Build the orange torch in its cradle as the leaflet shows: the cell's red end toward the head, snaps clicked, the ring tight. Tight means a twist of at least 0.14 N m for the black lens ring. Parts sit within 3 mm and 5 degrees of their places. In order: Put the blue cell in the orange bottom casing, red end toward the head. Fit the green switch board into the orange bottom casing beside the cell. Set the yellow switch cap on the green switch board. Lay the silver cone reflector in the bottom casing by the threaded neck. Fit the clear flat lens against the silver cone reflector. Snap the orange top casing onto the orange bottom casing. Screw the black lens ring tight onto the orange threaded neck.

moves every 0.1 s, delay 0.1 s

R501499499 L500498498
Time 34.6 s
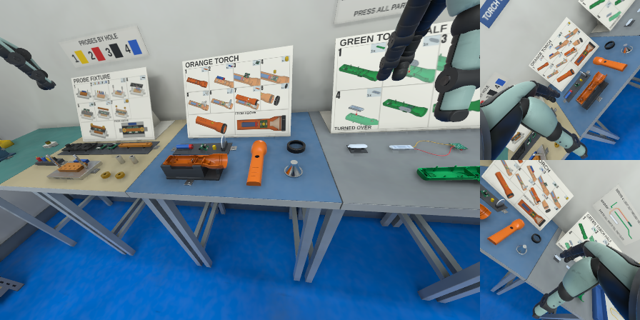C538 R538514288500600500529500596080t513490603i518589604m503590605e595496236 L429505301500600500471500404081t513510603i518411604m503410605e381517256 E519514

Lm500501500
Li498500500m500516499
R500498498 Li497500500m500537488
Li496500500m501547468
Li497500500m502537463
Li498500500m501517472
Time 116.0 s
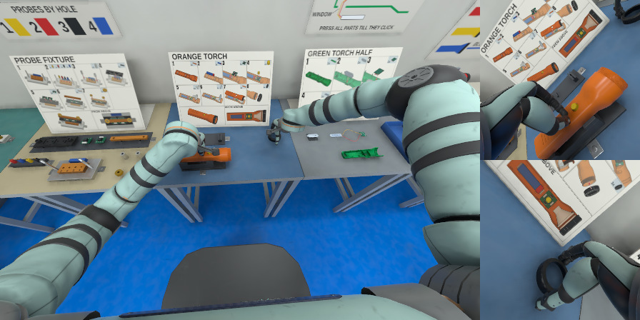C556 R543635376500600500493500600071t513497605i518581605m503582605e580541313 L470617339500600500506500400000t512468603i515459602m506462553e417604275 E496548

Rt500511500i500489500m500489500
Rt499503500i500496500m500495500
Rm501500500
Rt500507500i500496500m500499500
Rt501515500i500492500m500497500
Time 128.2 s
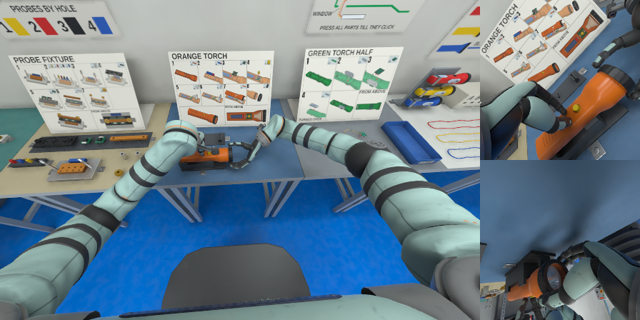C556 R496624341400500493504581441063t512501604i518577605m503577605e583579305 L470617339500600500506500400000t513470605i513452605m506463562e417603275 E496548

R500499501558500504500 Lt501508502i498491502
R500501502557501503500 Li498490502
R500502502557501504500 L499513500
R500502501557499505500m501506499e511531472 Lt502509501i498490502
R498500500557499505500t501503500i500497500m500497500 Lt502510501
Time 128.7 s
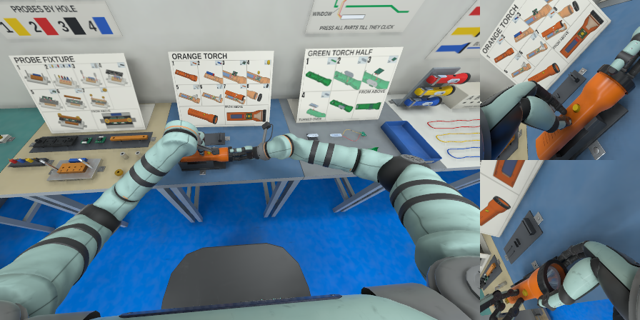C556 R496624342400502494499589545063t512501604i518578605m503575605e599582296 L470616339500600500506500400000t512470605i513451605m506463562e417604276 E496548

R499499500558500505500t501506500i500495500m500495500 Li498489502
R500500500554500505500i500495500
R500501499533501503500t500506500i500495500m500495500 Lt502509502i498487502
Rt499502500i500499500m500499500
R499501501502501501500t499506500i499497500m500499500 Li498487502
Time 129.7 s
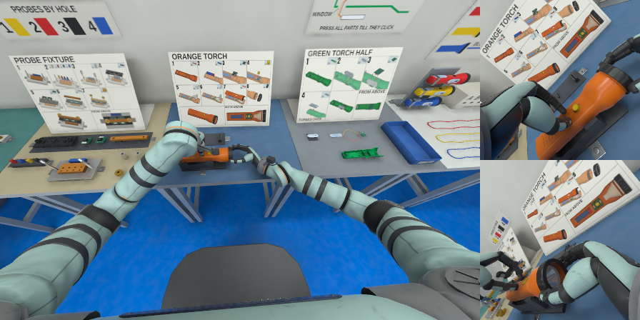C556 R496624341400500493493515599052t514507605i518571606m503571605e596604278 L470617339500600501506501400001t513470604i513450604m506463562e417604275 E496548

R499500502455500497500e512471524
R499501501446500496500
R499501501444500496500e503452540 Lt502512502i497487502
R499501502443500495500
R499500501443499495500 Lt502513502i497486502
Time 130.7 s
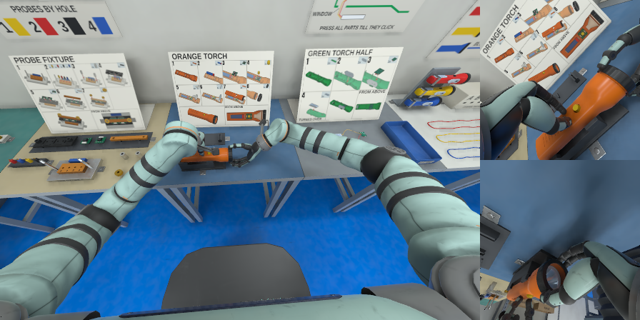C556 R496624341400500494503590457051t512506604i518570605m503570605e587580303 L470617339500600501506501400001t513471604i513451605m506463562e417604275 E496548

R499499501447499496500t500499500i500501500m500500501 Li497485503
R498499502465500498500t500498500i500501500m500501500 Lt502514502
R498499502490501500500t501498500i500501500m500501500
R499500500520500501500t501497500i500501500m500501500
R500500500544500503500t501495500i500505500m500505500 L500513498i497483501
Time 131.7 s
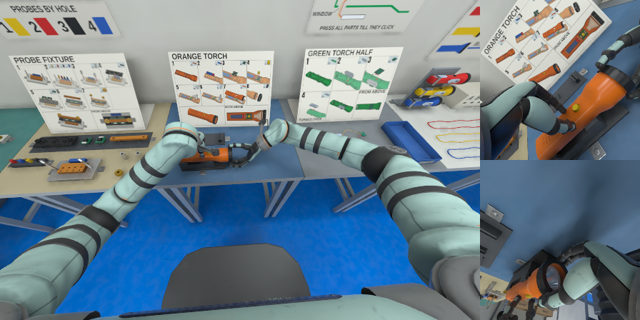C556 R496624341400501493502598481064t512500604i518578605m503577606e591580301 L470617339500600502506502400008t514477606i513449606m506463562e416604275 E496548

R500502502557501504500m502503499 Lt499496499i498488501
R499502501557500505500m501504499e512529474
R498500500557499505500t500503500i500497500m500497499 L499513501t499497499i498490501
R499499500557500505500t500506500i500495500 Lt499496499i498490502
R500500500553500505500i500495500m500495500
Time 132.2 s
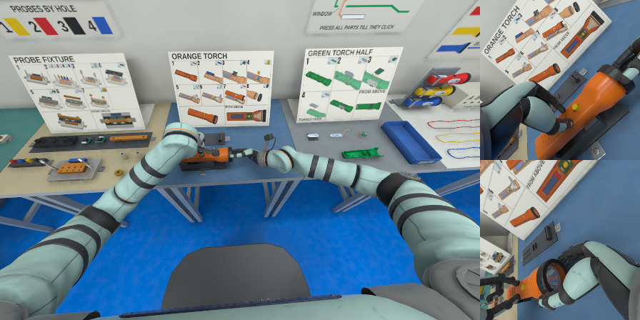C556 R495624341400501493495562578063t512501604i518577605m504577605e600592287 L470617339500600502506502400005t513473605i513447605m506463562e416604275 E496548

R500502500535501503500t500505500i500495500m500495500 Li498491503
R499502501511501501500t500501500i500495500 L499513501i498492503
R499501502480501499500t500506500i500497500m500499500
R499501502455501498500t500513500i500494500m500498500e511474521
R499501501445500497500t501519499i500491500m500496500 Lt500496499i498491501
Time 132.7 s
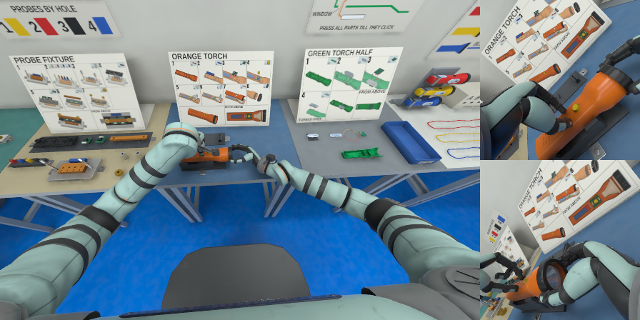C556 R496624342400500493494528596054t513505604i518572605m504571605e597602280 L470617339500600502506502400004t512472605i513449606m506463562e416604275 E496548

R499501501443500496500e504451541
R499502502443500494500t501518498i499489499m500493499 Li499492501
R499502502443499495500m500494499
R499501502443499496500i499491499m500495499 Lt501497500i499493502
R499501501443499496500
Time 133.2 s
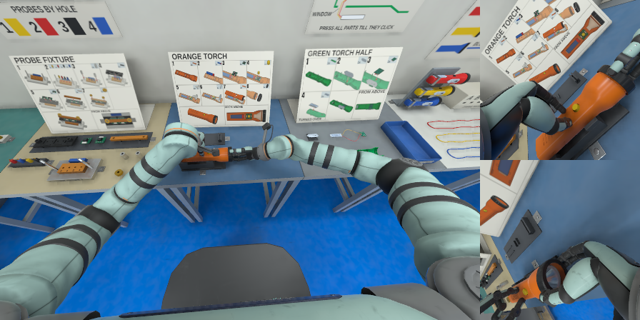C556 R496624342400500494499598522051t512506605i518570605m504570605e597582297 L470617339500600502506502400004t512472604i513448606m506463562e416604275 E496548

R499500501442499496500 Lt501496499i499494501
R498500501442500496500t501514499i499494499m500497499 L499513500i499493501
R498500501443500496500t500505500i500498500m500499500
R499500501447499496500t500499500i500501500m500500501
R498499501465500498500t501498500m500501500 Li499494502
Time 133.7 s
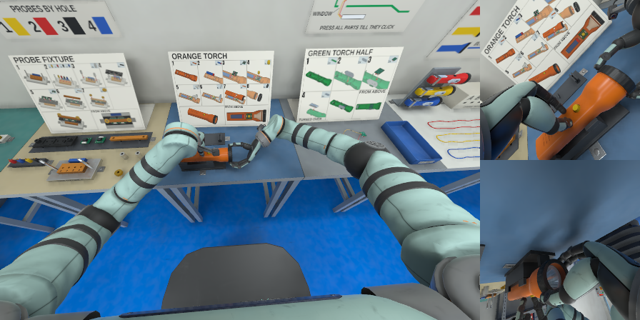C556 R496624341400500494505564423052t512505604i518571605m503571605e577580306 L470617339500600502506502400004t512472605i513449605m506463562e417604275 E496548

R498499502490500499500t501498500i500502500m500501500
R499501501520500501500t501497500i500502500m500502500 Lt501495499
R500501501545500503500t500496500i500505500m500505500
R501500501555500503500t500498500 Lt501494498
R501499501557500503500e547502484 Li499493501
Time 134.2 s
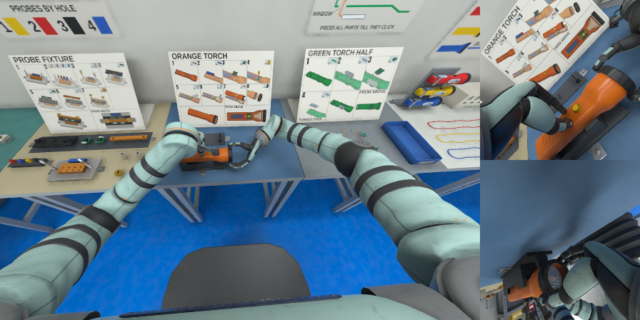C556 R495624341400500493505566425060t512502604i518575605m503574605e577580306 L470616339500600502506502400004t512473605i513450606m506463562e417604275 E496548

R500499501557500504500
R500499502557501504500
R500500502557501504500 Lt502494499i499494501
R500502502557500504500 Li499495501
R499502501557500504500m501505499
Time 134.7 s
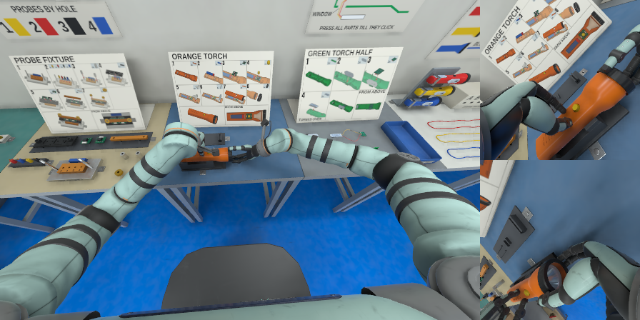C556 R496624342400501493500597524062t512501604i518578605m503574606e597582297 L470617339500600502506502400004t512472604i513448606m506463562e416604275 E496548

R498500500558499505500t500503500i500497500m500497499 L499514501i499496501
R499499500558499505500t500505500i500494500m500495500 L499514500
R500501500553500505500t500505500 Lt501493498i499496501
R500502500532501503500t500505500i500494500m500495500 L499513500
R499502500511501501500t500503500i500499500m500499500 Lt502493498
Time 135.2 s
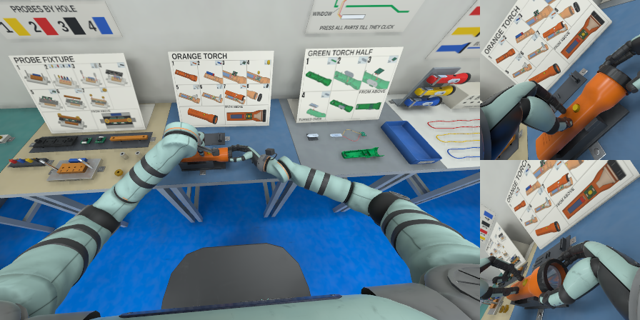C556 R495624342400501492493525596056t513504604i518573605m503573605e597602280 L470617339500600502506502400004t513472605i513449605m506463562e416604275 E496548

R499501501502501501500t500508500i499495500m500498500
Rt500514500i499491500m500497500
R499500501496500500500t500517499i499489500m500495500 Li500497501
R499500502476500499500t500518498i500488499m500494499
R499500502455500497500t501517498e512471524 Lt502492498
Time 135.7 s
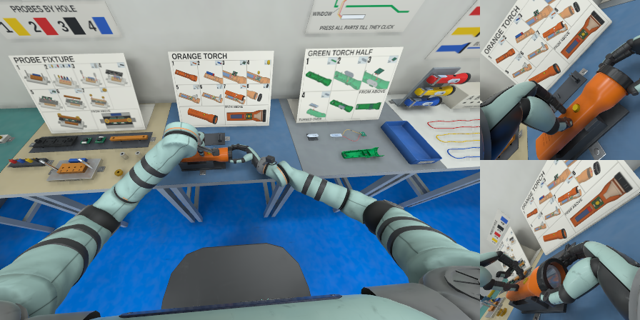C556 R495624341400500493493518598052t512507605i518572605m503571605e596604278 L470617339500600502506502400004t513472605i513449605m506463562e416604275 E496548

R499501501446500496500
R499501501444500496500t502518498 Li500498501
R499501502444500495500
R499500502443499495500 Lt502492497
R499500501443499496500 Li500499501
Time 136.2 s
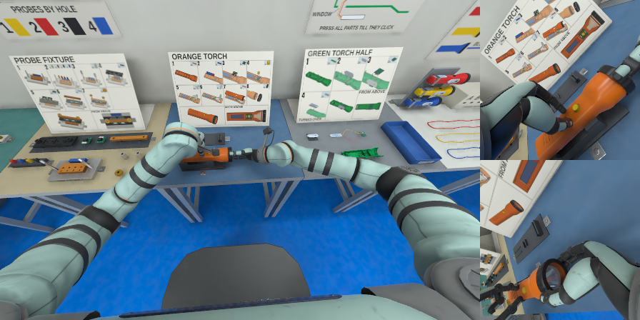C556 R495624342400500495497591541051t512505604i518570605m503569605e598585294 L470617339500600502506502400004t513472605i513449605m506463562e416604275 E496548

R499500501443499496500 Li499499501
R499500501443499496500 Li499499501
R499500501444500496500t503514500i499493500m500497500
R499500501444500496500t501505500i500498500m500499500 Lt502490498
R499500501447500497500t501499500i500501500m501500500
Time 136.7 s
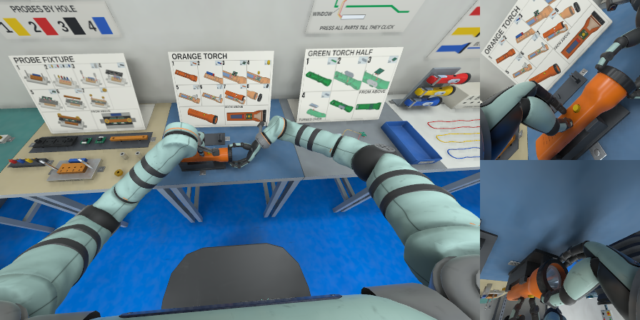C556 R495624341400500494504579439051t511505604i518570605m503570605e582580304 L470617339500600502506502400004t513473604i513450606m506463562e417604275 E496548

R498499502466500498500t501499500m500501500
R498499502490500499500t501498500i500502500m500502500 Lt502490497
R499500501520500501500t501497500i500502500m500502500 Lt502489497
R500500501544500503500t500495500i500506500m500506500
R501499501555500503500t501497500i500505500 Li500499500
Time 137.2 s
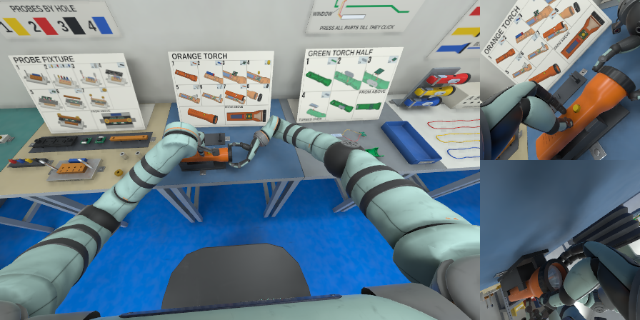C556 R495625341400500493506550414057t511503604i518573605m503573605e571581307 L470617339500600502506502400004t513473605i513450606m506463562e417604275 E496548

R500499501557500503500t501499500m500504500
R500499501557500504500m500501500 Lt502489496
R500499502557500504500
R500500502557501504500 Lt502489496
R500502502557500504500e519516480
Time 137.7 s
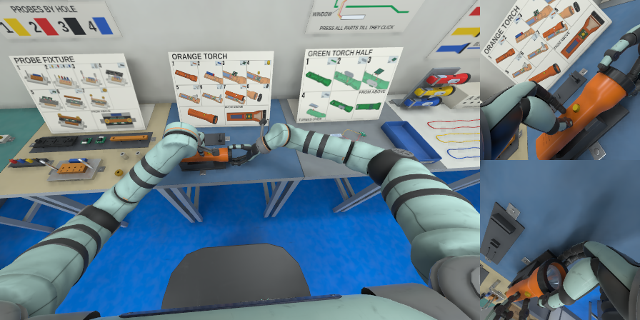C556 R495624342400501493501600503063t512501604i518578605m503574606e594580300 L470617339500600502506502400004t513472605i513449605m506463562e416604275 E496548

R499502501557499505500m501505499 Lt502489497i500501501
R498500500557499506500t500504500i500497500m500497499
R499498500557500505500t500506500i500495500m500495500
R500500500553501504500t500506500i500495500 Lt502487496
R500502500535501503500t500502500i500495500m500495500
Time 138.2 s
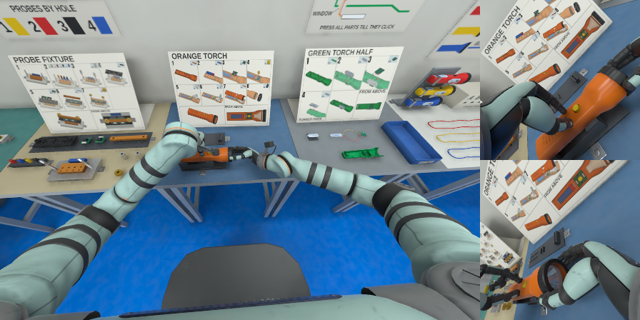C556 R495623341400501492493543590058t512503604i518575605m504574605e598598283 L470616339500600502506502400004t513473605i513450606m506463562e416604275 E496548

R500502500511501502500t500502500i500499500m500499500
R499501502480501500500t500508500i499496500m500498500 Li500501500
R499501502455501497500t500515500i499492500m500496500e511473522
R499500501445500496500t502519499i499490500m500495499 Lt502487496i500501499
R499501501443500496500e504450541
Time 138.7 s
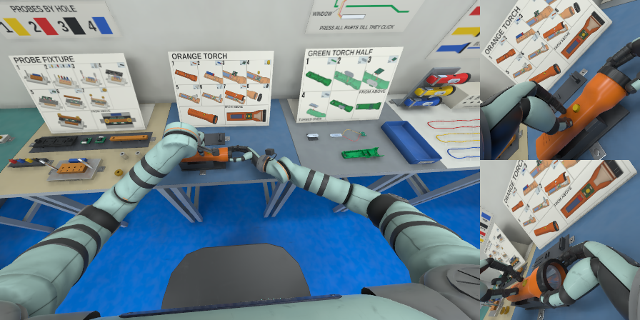C556 R495624342400500494494546589053t511505604i518571605m503571605e598599282 L470617339500600502506502400003t513472605i513449606m506463562e416604275 E496548

R499502502442500495500t503518498i500488499m500494499
R499501502442499495500i500489499
R499500502443499495500t502520498i500491499m500496500 Li500503500
R499500501442499496500
R499500502442500496500
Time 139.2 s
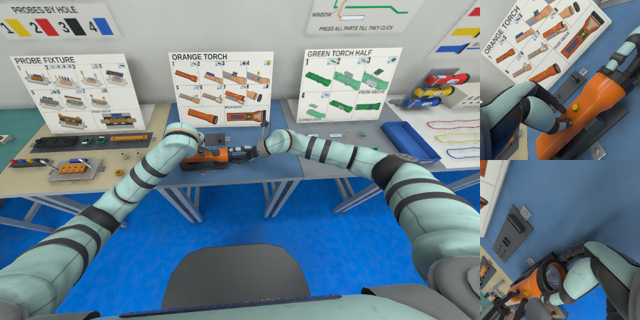C556 R495625342400500494500600501051t511506604i518570605m504570605e594581299 L470617339500600502506502400003t513472605i513448605m506463562e416604275 E496548

R498500502443500496500t502514499i499493499m500497499 Li500503500
R498500501443500496500t501505500i500498500m500499500 Li500503499
R498500502447500496500t501499500i500501500m501500500 Lt502487495i500504499
R498499502465500498500t501499500m500501500
R498499502489500500500t501498500i500502500m500502500
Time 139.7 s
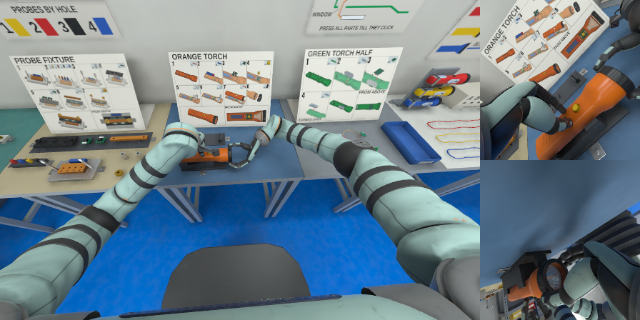C556 R495624341400501493506548413053t510505604i518571605m503571605e570581307 L470617339500600502506502400004t513472605i513449605m506463562e417604275 E496548

R499500501519500501500t501497500i500502500m500502500 Lt502486495
R500500501543500502500t501495500i500505500m500506500
R501500501553500503500t501497500m500506500e553499489 Lt502485495
R501500501556500504500i500503500m500504500
R500499501556500504500m500501500 Lt502484495
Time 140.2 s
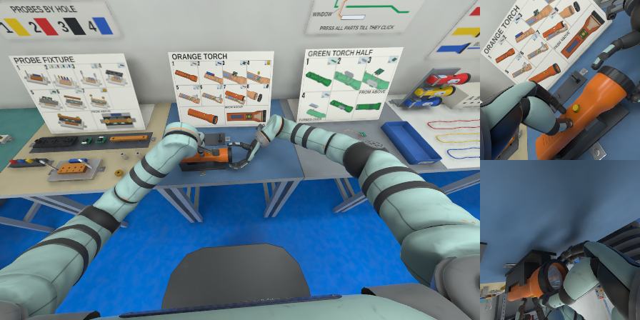C556 R495625341400501493505580440063t512501604i518577605m503577605e582580305 L470617339500600502506502400004t513473604i513449605m506463562e416604275 E496548

R500499501555500503500 Li500504500
R500500501555501503500
R500502502555501504500
R500502502555499505500m501505499e513526476
R499500500556499505500t501504500i500497500m500497499 Lt502485495i501505499
